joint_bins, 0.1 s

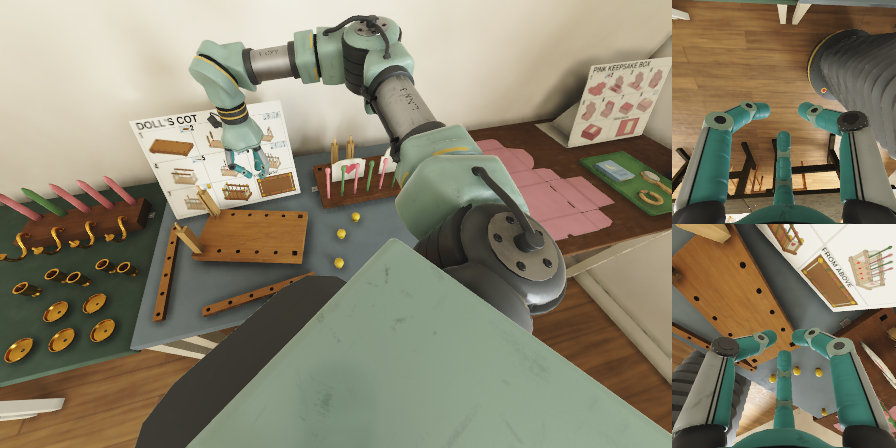R joints 102 37 -105 85 -111 100 -58, 559 -237 195, -1 0 -100, -28 -96 0, 21, tips 0 -18 146, 16 10 147, -16 10 147. L joints 119 74 -92 123 -120 137 -89, 340 370 325, 0 0 -100, 0 -100 0, 38, tips 0 27 147, 23 -14 147, -23 -13 147. Torso joints 362. Base. Head -46 54. Camera 76 -51 607, 40 -42 -81, -72 -70 0

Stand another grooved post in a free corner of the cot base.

128 136 128 125 127 129 138 38 128 128 128 128 128 128 128 128 128 128 128 128 128 128 128 128 68 128 128 128 128 128 128 128 128 128 128 128 128 128 128 128
